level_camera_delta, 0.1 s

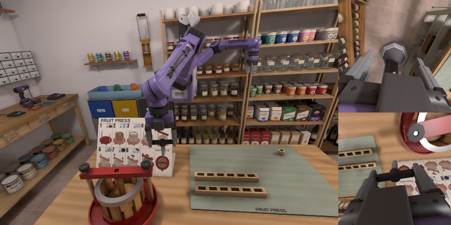R -50 342 504, 1 100 1, -100 1 4, 79. L 627 255 1274, 1 100 -1, -5 -1 -100, 94. Base. Camera 625, -3 40 92, 100 7 0

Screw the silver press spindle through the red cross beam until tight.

R441485481500500501490 L500500500500500500500 B500500500
